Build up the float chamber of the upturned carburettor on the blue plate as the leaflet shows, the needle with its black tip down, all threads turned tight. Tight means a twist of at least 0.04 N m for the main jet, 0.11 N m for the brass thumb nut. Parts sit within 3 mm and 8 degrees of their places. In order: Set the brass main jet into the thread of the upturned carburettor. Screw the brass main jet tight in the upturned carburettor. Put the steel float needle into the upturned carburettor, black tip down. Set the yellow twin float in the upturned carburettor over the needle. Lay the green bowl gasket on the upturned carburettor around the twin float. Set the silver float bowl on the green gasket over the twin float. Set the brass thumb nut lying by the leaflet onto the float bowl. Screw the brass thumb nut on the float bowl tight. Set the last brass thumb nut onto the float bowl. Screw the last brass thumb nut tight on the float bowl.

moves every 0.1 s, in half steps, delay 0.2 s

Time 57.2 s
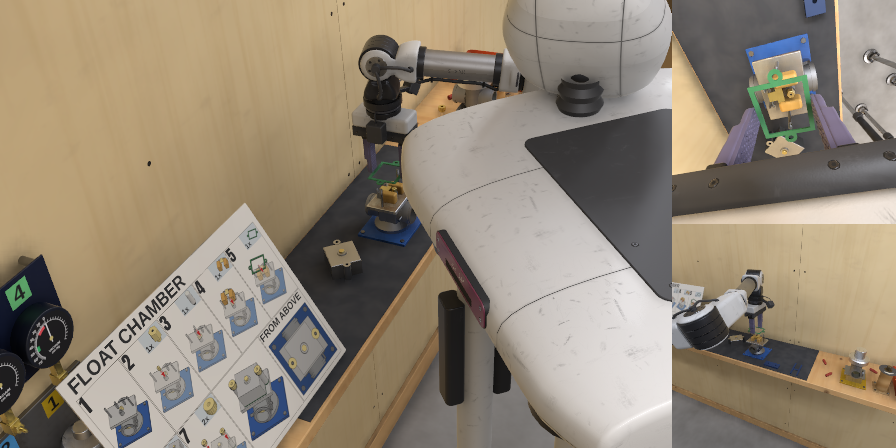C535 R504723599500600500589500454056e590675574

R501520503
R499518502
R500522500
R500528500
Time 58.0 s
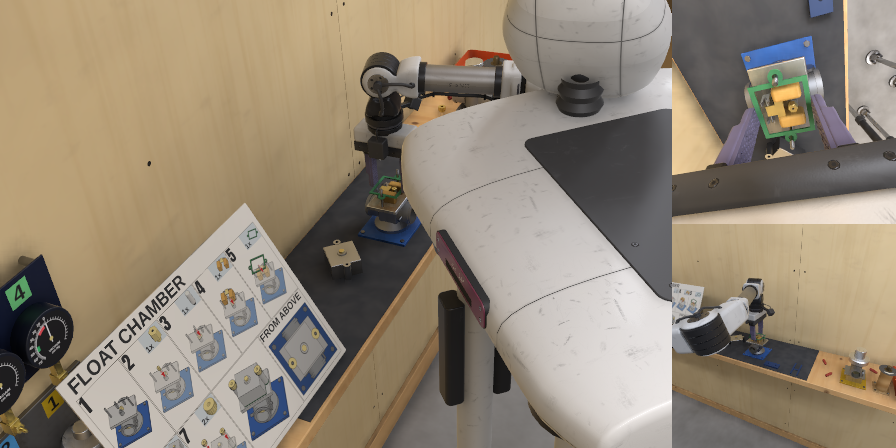C535 R504733600500600500589500454056e591680575

R500512500
hold
hold
R500500500
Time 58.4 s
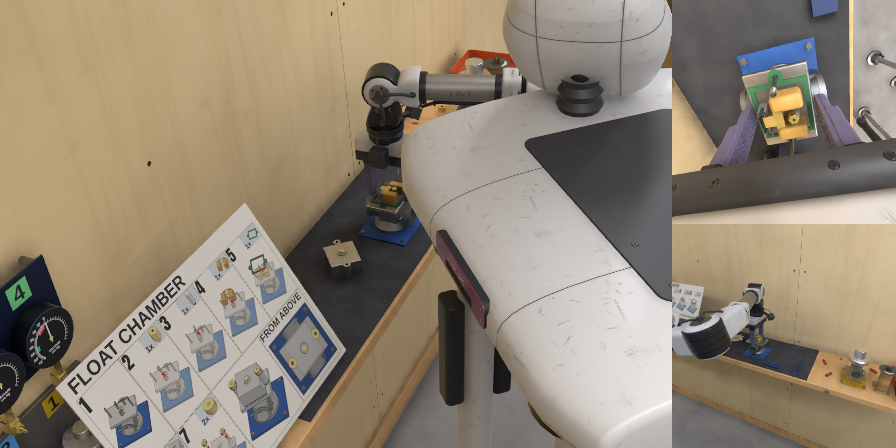C535 R504736600500600500589500454068e591682576

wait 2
R500482500
R497460496
R490436488500494500500
R477432474500486500504
R455458449500468500500
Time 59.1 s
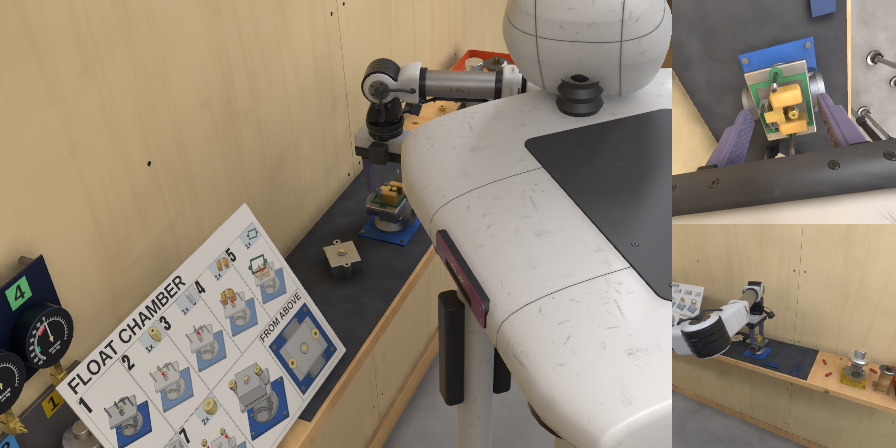C535 R504731599500600500589500454068e590678575

R436494425500450500500
R427522416500434500500
R427534416500430500500
R433542421500436500500
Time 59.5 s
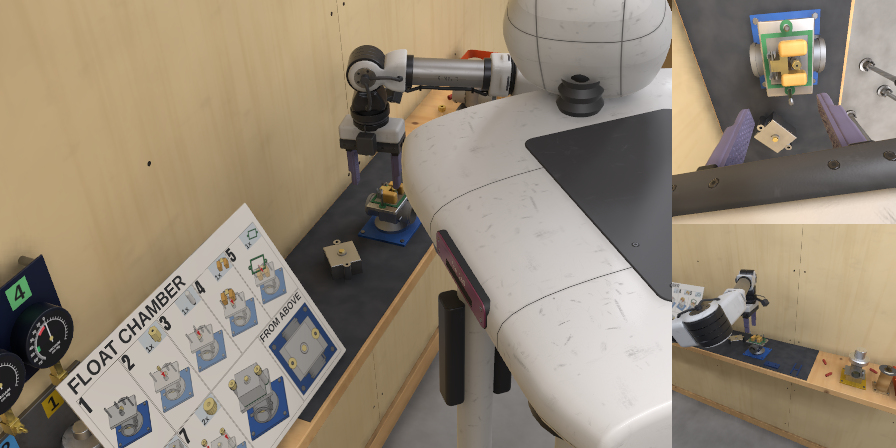C535 R494725588500600500598500479072e582677578

R442546431500446500500
R459544453500464500500
R476536473500482500500
R490522488
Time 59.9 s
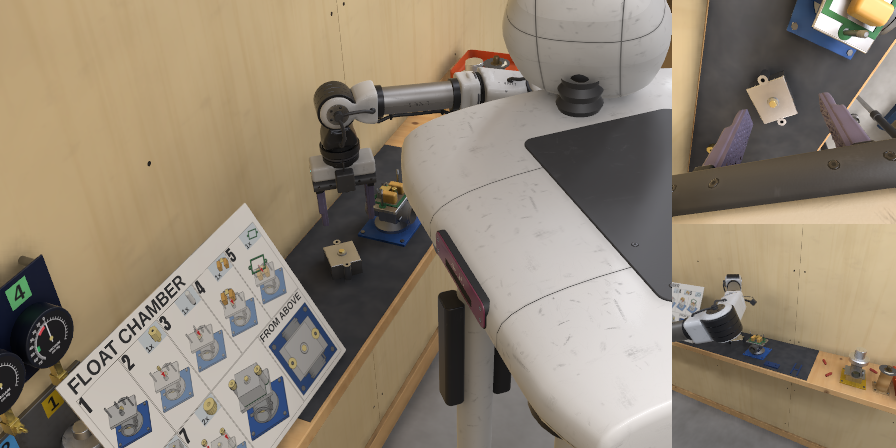C535 R481733573500600500598500521072e570682582

hold
hold
hold
hold
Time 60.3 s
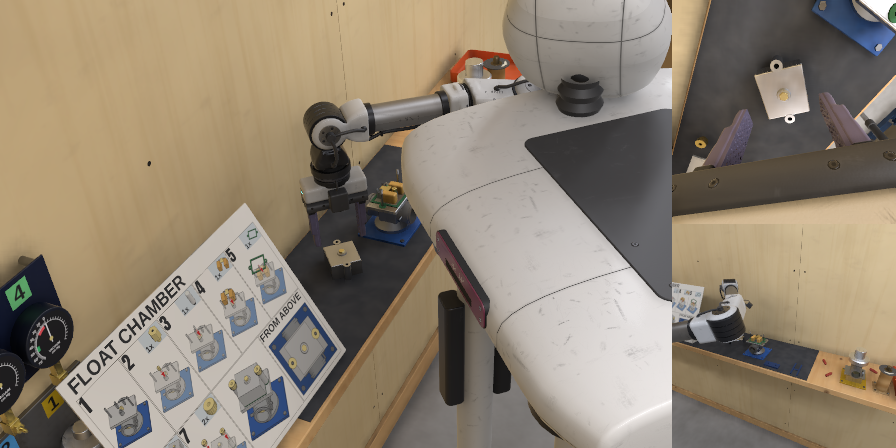C535 R479737570500600500597500526072e569683582

R499516502
R499534502500498500500
R500552500
R502556501
R500546500
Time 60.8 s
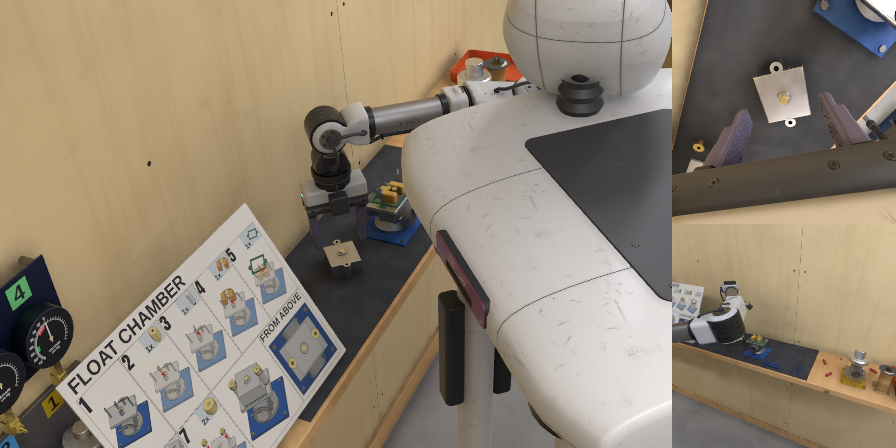C535 R479741570500600500596500526072e569686583

R500530500
R500514500
R500506500
hold
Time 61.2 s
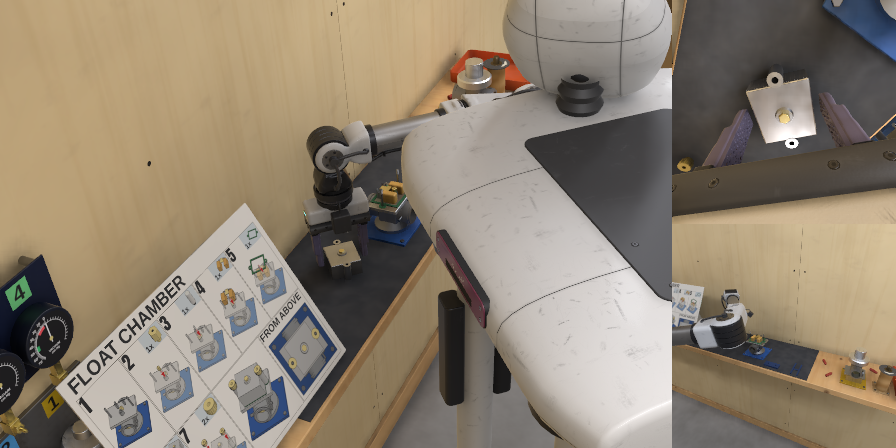C535 R479750570500600500596500527072e569689584

R500500500500500500478
hold
hold
hold
hold
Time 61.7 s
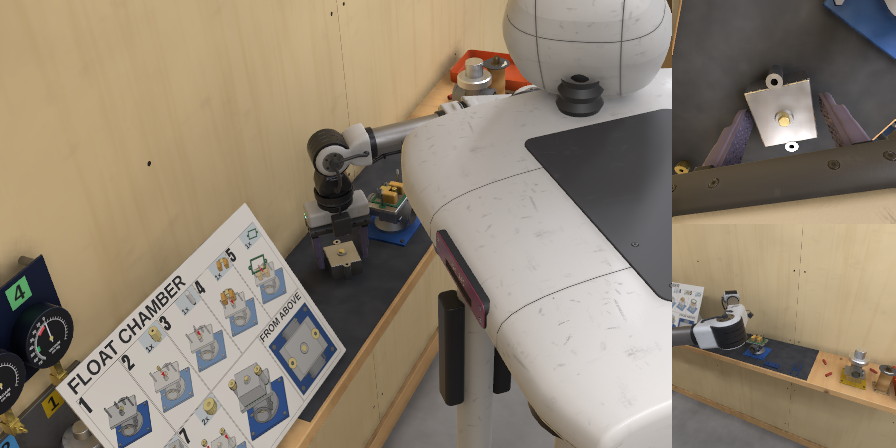C535 R479750570500600500596500526072e569689584

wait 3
R500500500500500500491
hold
hold
R500484500
R502462501500504500500
R504434505500514500500
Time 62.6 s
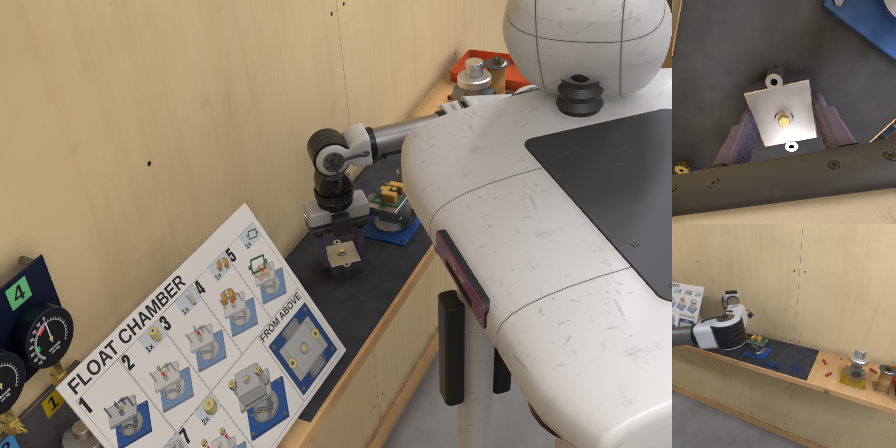C535 R479749570500600500596500526057e569689584

R510416510500524500500
R520406522500536500500
R531406535500542500500
R542416549498548499500
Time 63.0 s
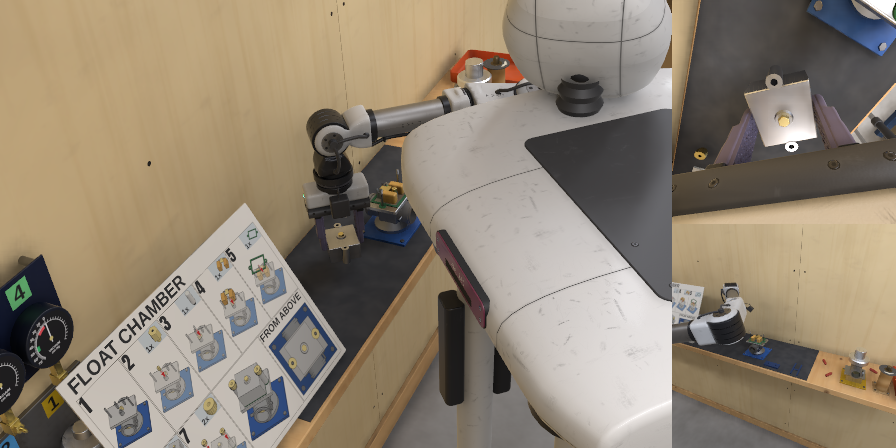C535 R481736572500600500599500515057e571681581

R552428559498550499500
R560446570500548500500
R564460575502546501500
R564482575500540500500
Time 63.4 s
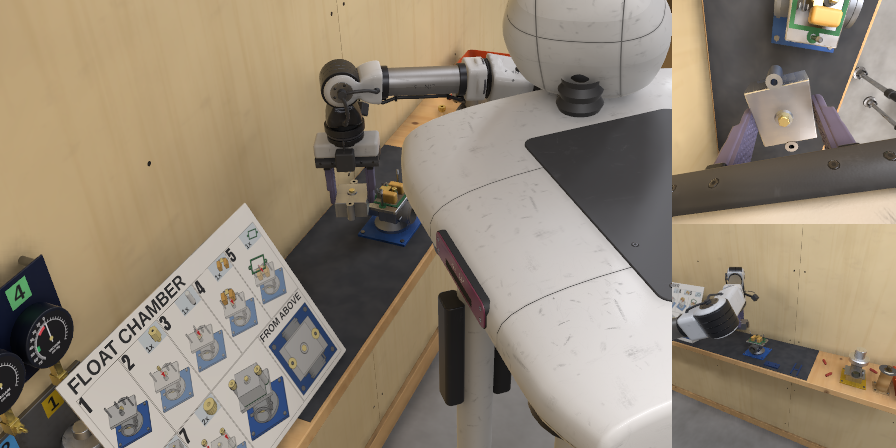C535 R490720583500600500598500481057e580673577

R559498568500532500500
R542514549501520498500
R523520528501510498500
R510516512
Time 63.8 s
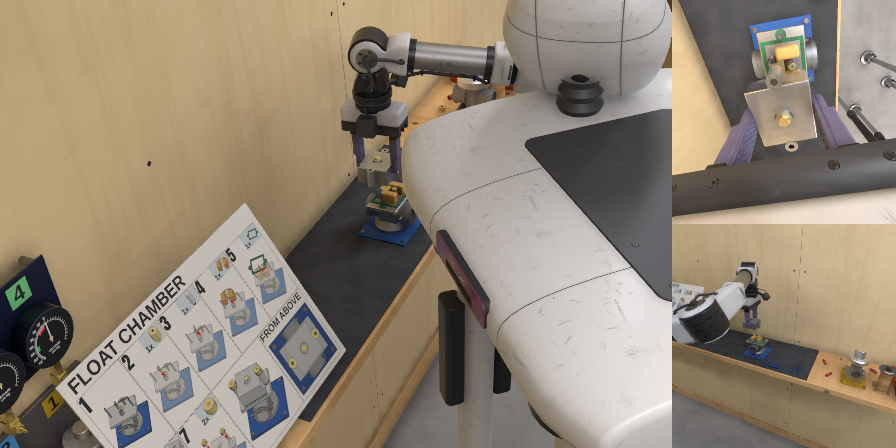C535 R502717597500600500590500456057e588673574

hold
hold
hold
R500508500
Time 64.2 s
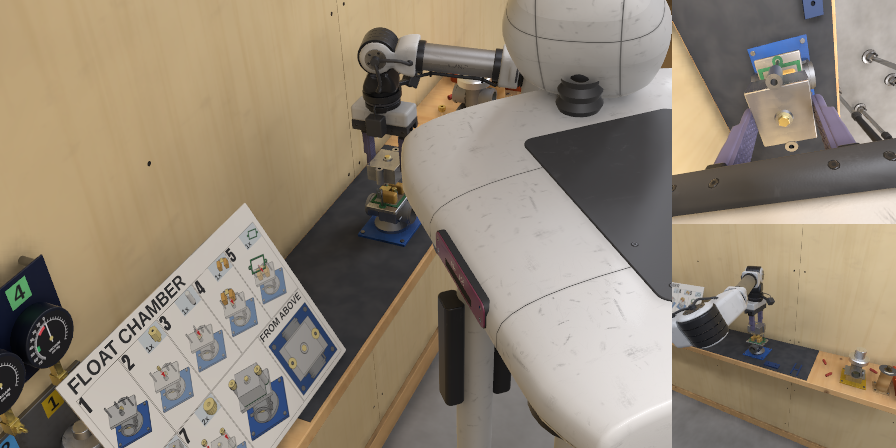C535 R504719600500600500589500454057e589674574

R500516500
R500520500
R500516500
R500520500
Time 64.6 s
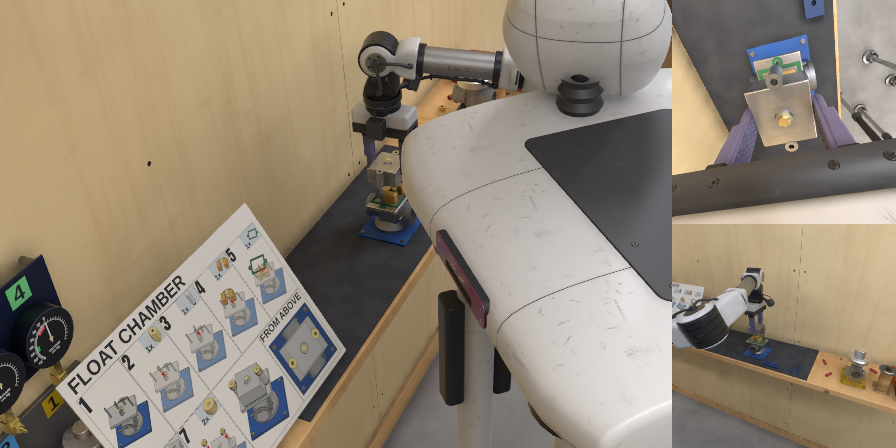C535 R504722600500600500589500454057e589675574

R500526500
R500534500
R500536500
R500530500
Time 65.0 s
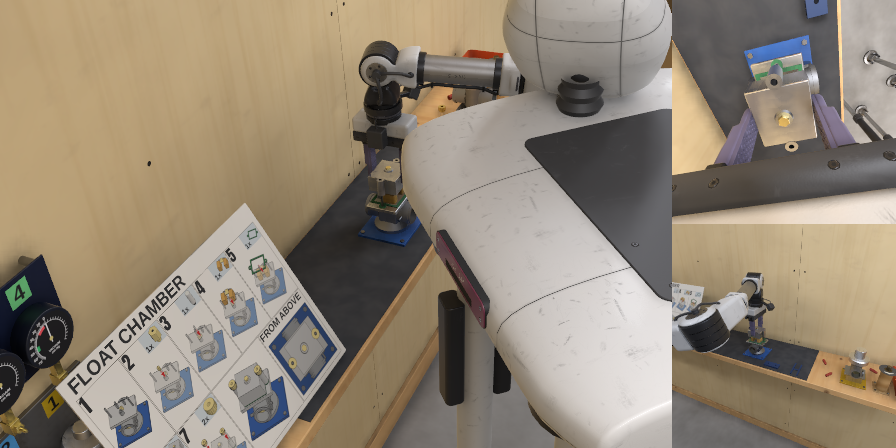C535 R504727600500600500589500454057e590678575

R500522500500500500513
R500512500
hold
hold
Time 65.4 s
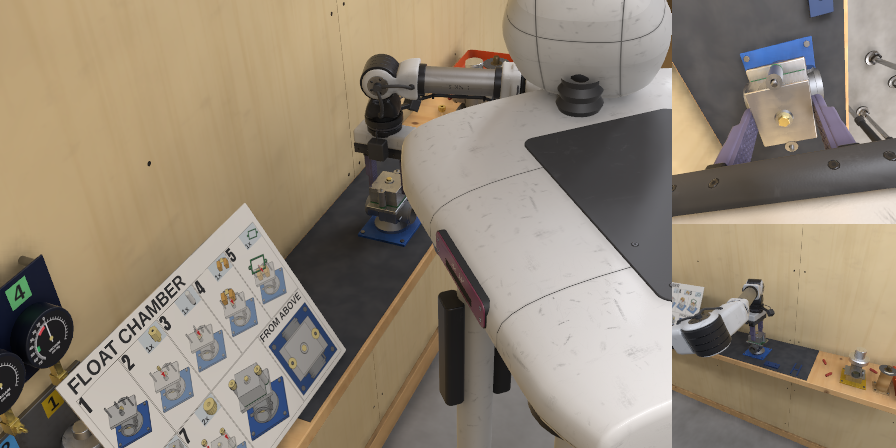C535 R504732600500600500589500454057e590680575

hold
hold
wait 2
R500482500
R497462496500498500500
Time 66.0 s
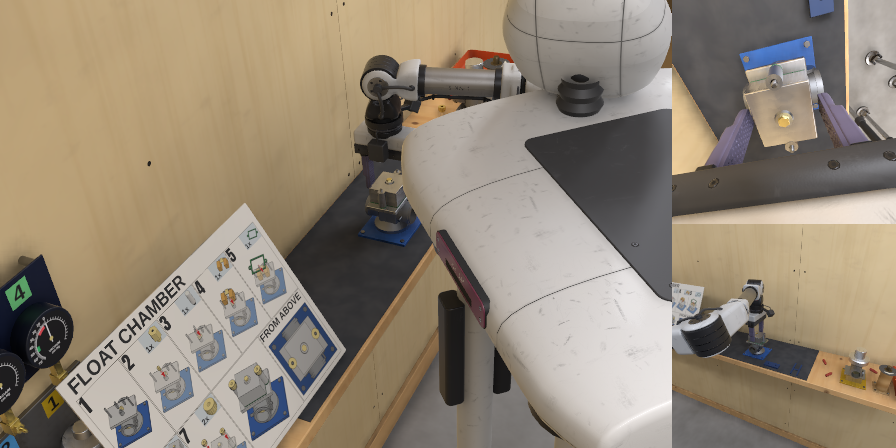C535 R504732600500600500589500454070e590680575

R477450479503484499500
R454456455505466498464
R429474433511440497500
R415492421515420497500
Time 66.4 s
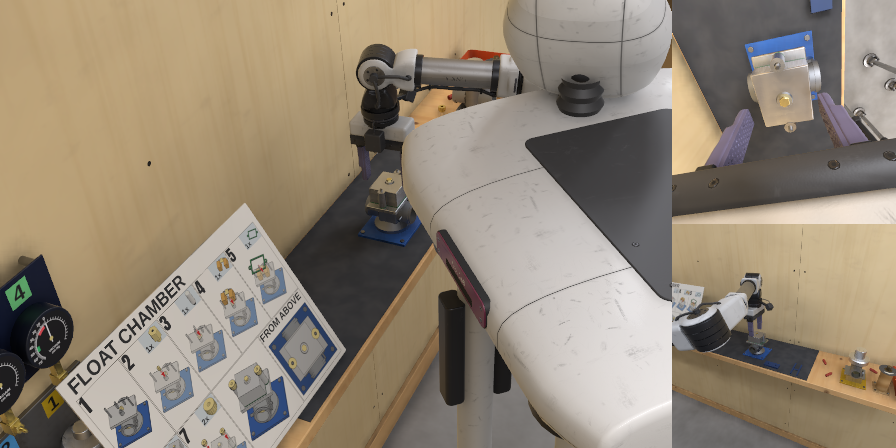C535 R500724595501600502593500464070e587676576

R410506418516410499500
R411510424517408502500
R416514428516408504500
R418518429516408508500
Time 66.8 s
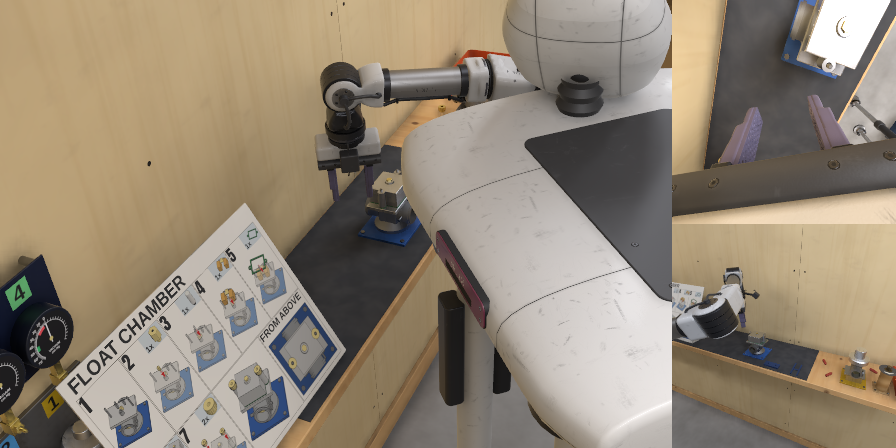C535 R482724579497599513597500523036e574675579

R419522427512406511500
R418526425511406513500
R414534423510408515500
R413542420508410515500
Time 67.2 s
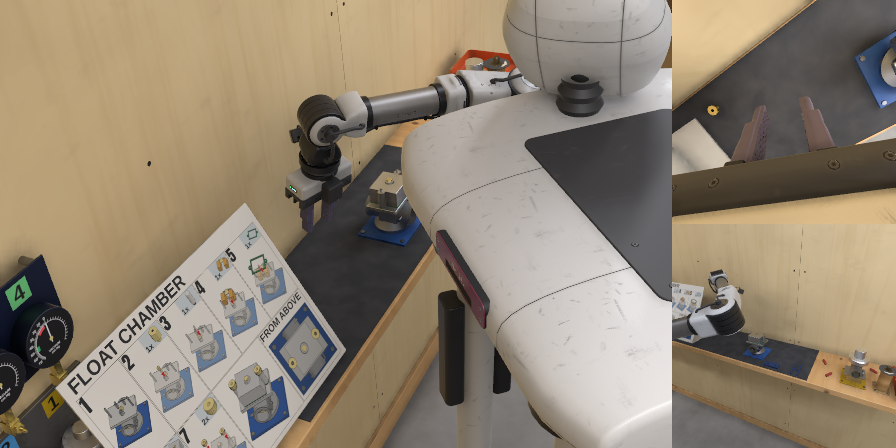C535 R466728564480597516563500578034e563681583

R421552427506418514500
R436560437502432513500
R459556458500456509500
R479544480500478504500
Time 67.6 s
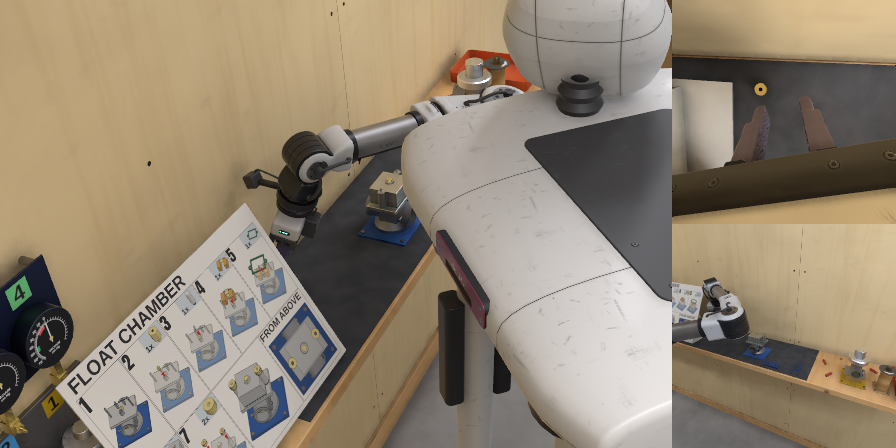C535 R449739548464593502506500600034e552691585

R494524494
hold
R500502500
hold
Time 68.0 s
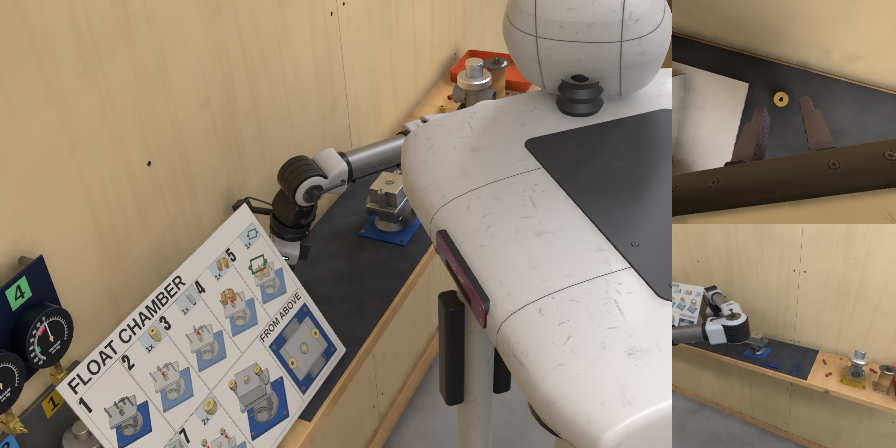C535 R448743546463593500500500600034e550696585

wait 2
R497510496
R494522494
R489532494
R488534498
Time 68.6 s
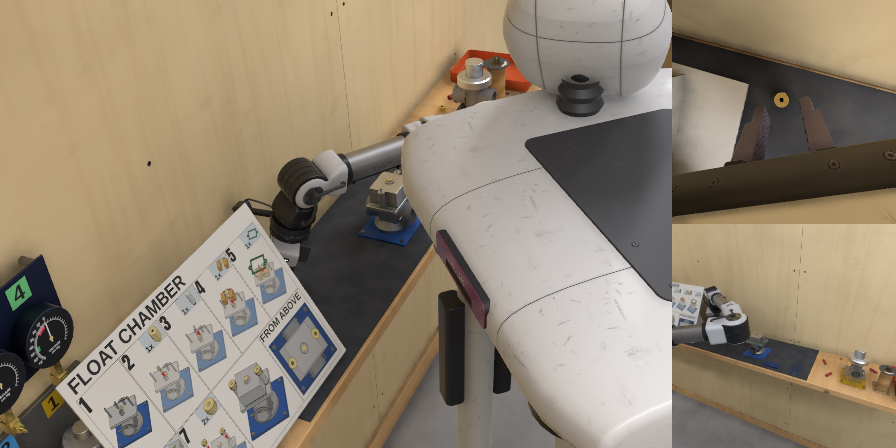C535 R447746545463593500500500600034e550697585

R489528499
R493518501
R496508500
hold
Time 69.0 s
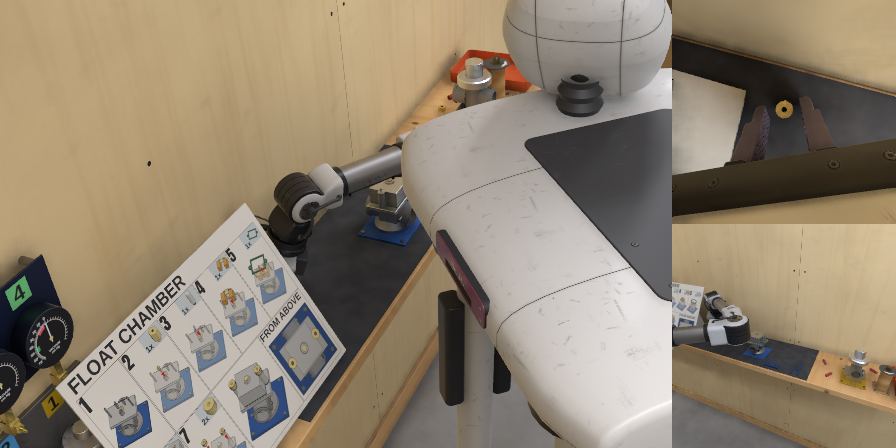C535 R445751545463593500500500600034e548699585

R500500500
R500500500500500500466
hold
R500500500
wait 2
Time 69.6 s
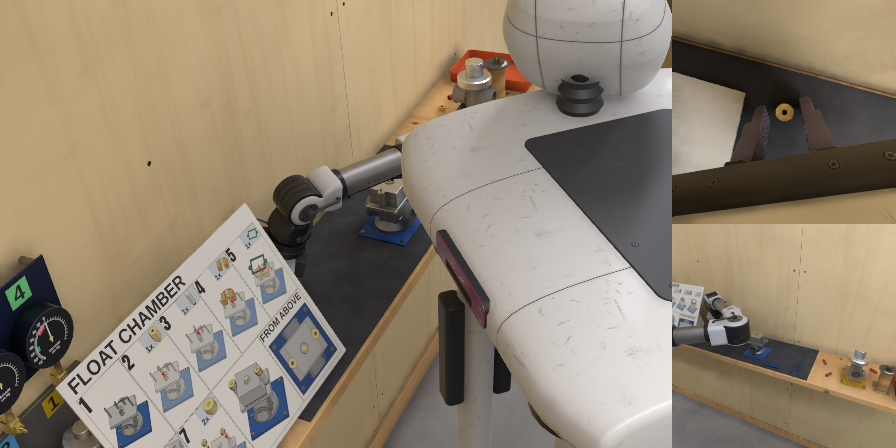C535 R445752545463593500500500600034e547699585

hold
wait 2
R504484505500502500500
R510466510500510500500
R531448530500534500500
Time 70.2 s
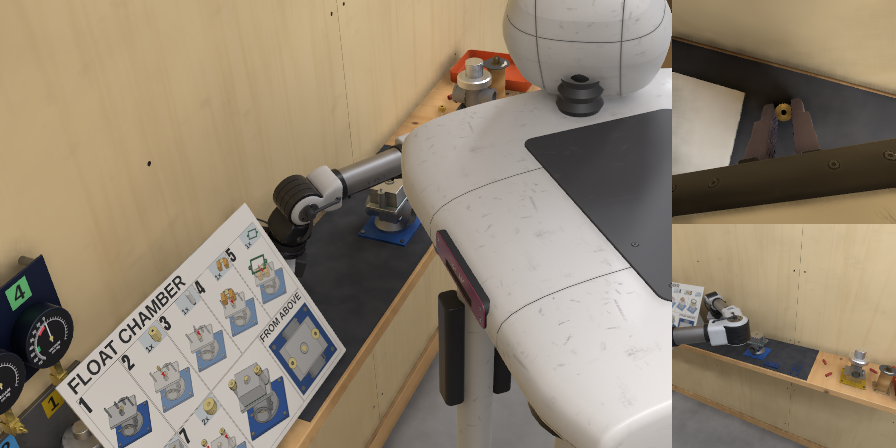C535 R445751545463593500500500600017e548699585

R553442549500558500500
R569442562500578500500e556456496
R574448566500590500500e549454492
R572452565500594500500e537454490
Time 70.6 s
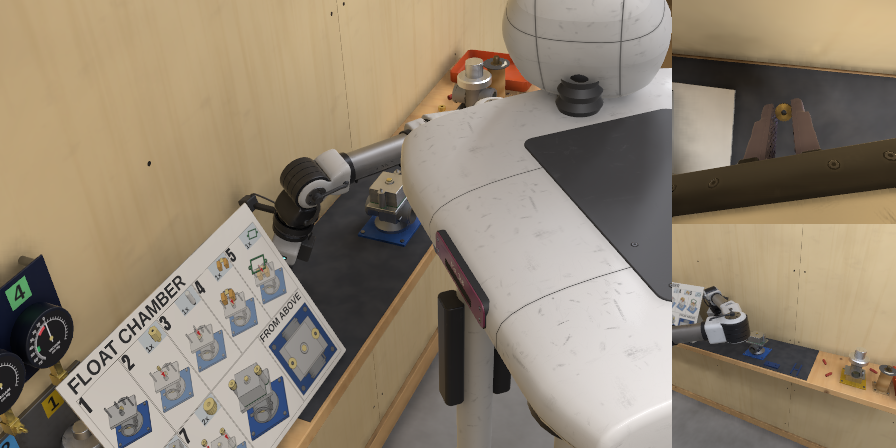C535 R452741552464593511529500596017e556691585

R571456563501596498500
R570460560501596498500
R571462558503596499500
R572464556502594501500
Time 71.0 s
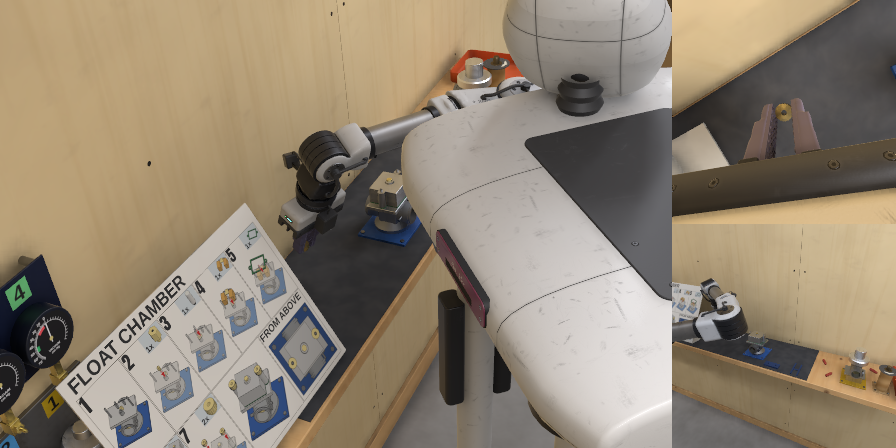C535 R467732566478593530581500558017e563681583

R574464557500594500500
R577464559500594500500e525470486
R579464560501594498500
R582468559501586498500
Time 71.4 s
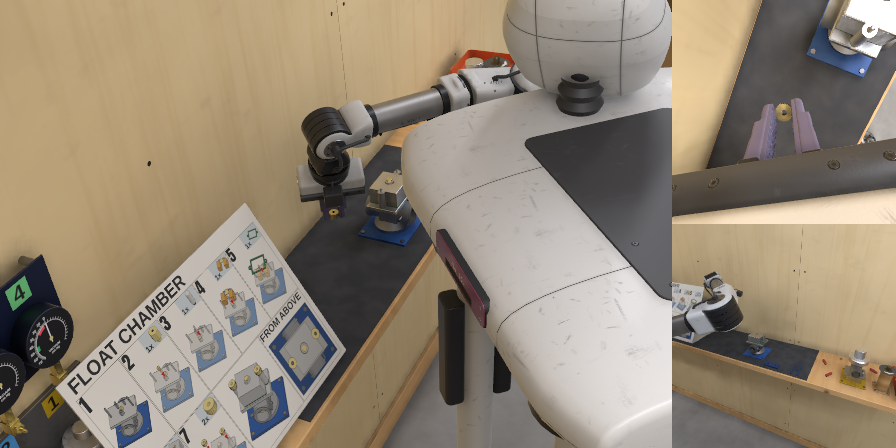C535 R481725578501593537600501495017e568673580

R578476557501574498500
R560490545500550500500
R538502531500526500500
R518506514
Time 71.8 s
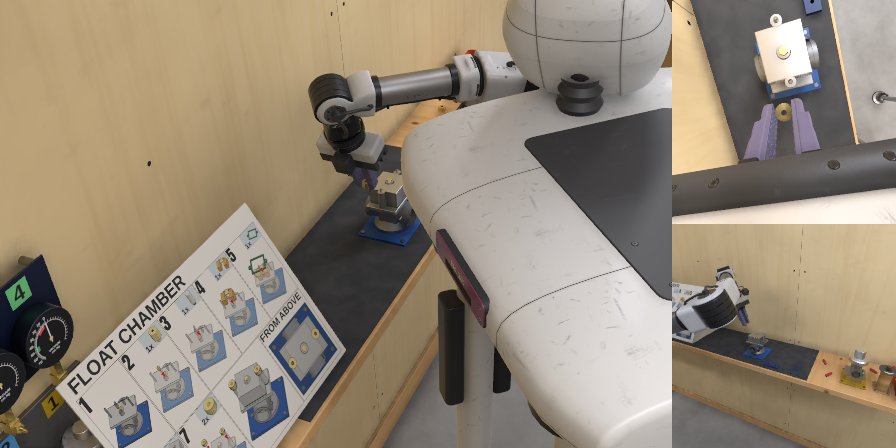C535 R497719590522593531582500442017e575669577

hold
R500500500
R500500500500500500500
R500502500
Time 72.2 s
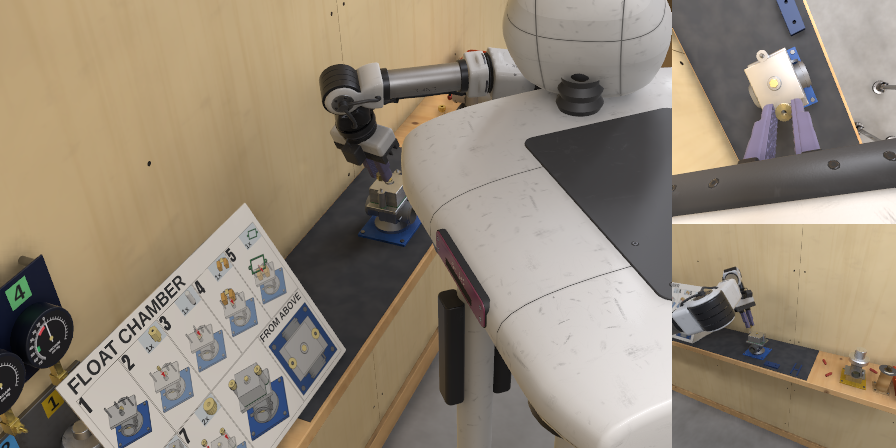C535 R501720593524593529578500437017e577670577

R498510499
R496520498
R496524498
R498522499
R498516499
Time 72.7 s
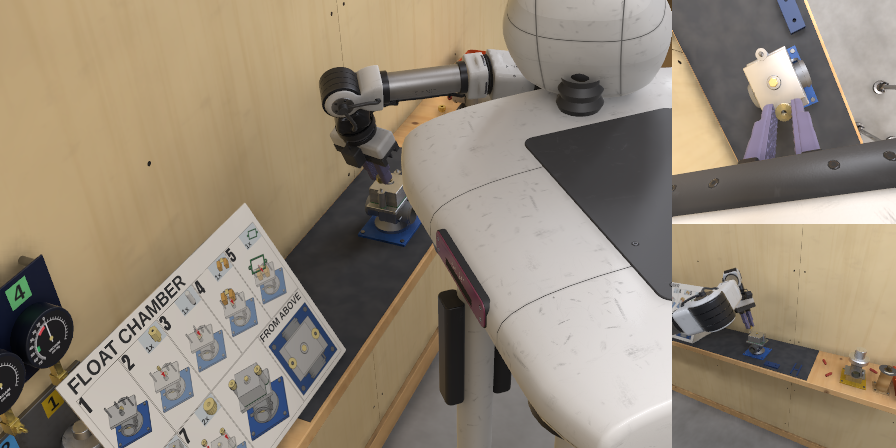C535 R500722592524593529578500437017e576671577

R498512499
hold
R500502500
hold
